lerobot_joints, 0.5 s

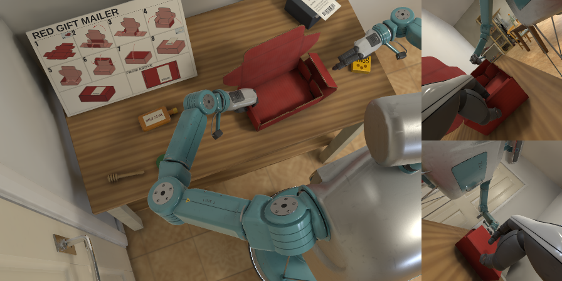R joints 40 46 -49 70 145 -79 -115, 432 -184 863, 1 74 -67, -17 66 73, 15, tips 15 25 124, 15 68 126, 6 44 74. L joints 51 44 -65 93 105 -51 -67, 441 111 824, 1 -26 -96, 0 96 -26, 0, tips 16 -35 124, 16 -54 124, 6 -46 63. Torso joints 298. Base. Camera 41 438 2139, 26 -13 -96, -42 -91 1
{"right_j1.pos": 40.0, "right_j2.pos": 45.6, "right_j3.pos": -48.8, "right_j4.pos": 69.9, "right_j5.pos": 144.8, "right_j6.pos": -79.3, "right_j7.pos": -114.5, "right_grip.pos": 16, "right_thumb_x.pos": 15.3, "right_thumb_y.pos": 25.4, "right_thumb_z.pos": 124.4, "right_index_x.pos": 15.0, "right_index_y.pos": 67.7, "right_index_z.pos": 125.6, "right_middle_x.pos": 6.5, "right_middle_y.pos": 43.8, "right_middle_z.pos": 74.1, "left_j1.pos": 51.4, "left_j2.pos": 44.3, "left_j3.pos": -64.7, "left_j4.pos": 92.6, "left_j5.pos": 105.4, "left_j6.pos": -51.3, "left_j7.pos": -67.3, "left_grip.pos": 0, "left_thumb_x.pos": 15.5, "left_thumb_y.pos": -35.5, "left_thumb_z.pos": 124.4, "left_index_x.pos": 16.4, "left_index_y.pos": -54.2, "left_index_z.pos": 124.4, "left_middle_x.pos": 6.4, "left_middle_y.pos": -46.2, "left_middle_z.pos": 63.1, "t1.pos": 298.5, "forward.pos": 0.0, "left.pos": 0.0, "turn_left.pos": 0.0}

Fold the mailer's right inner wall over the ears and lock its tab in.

{"right_j1.pos": 35.5, "right_j2.pos": 37.6, "right_j3.pos": -40.2, "right_j4.pos": 58.0, "right_j5.pos": 143.3, "right_j6.pos": -84.4, "right_j7.pos": -111.6, "right_grip.pos": 16, "right_thumb_x.pos": 15.4, "right_thumb_y.pos": 25.1, "right_thumb_z.pos": 125.0, "right_index_x.pos": 14.9, "right_index_y.pos": 68.0, "right_index_z.pos": 125.6, "right_middle_x.pos": 6.4, "right_middle_y.pos": 43.8, "right_middle_z.pos": 74.2, "left_j1.pos": 51.1, "left_j2.pos": 43.9, "left_j3.pos": -64.8, "left_j4.pos": 91.6, "left_j5.pos": 105.7, "left_j6.pos": -51.5, "left_j7.pos": -68.0, "left_grip.pos": 0, "left_thumb_x.pos": 18.6, "left_thumb_y.pos": -62.3, "left_thumb_z.pos": 112.8, "left_index_x.pos": 20.6, "left_index_y.pos": -33.8, "left_index_z.pos": 115.1, "left_middle_x.pos": 6.4, "left_middle_y.pos": -45.3, "left_middle_z.pos": 63.3, "t1.pos": 299.3, "forward.pos": 0.0, "left.pos": -0.1, "turn_left.pos": 0.0}
